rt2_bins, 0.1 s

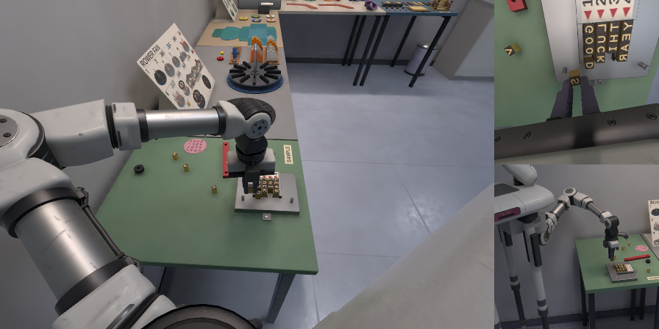R 563 -244 85, -1 1 -100, -42 -91 0, 13. Base. Camera 239 -41 573, 60 -35 -72, -51 -86 0

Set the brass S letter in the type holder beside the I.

0 123 117 127 128 128 122 232 128 128 128
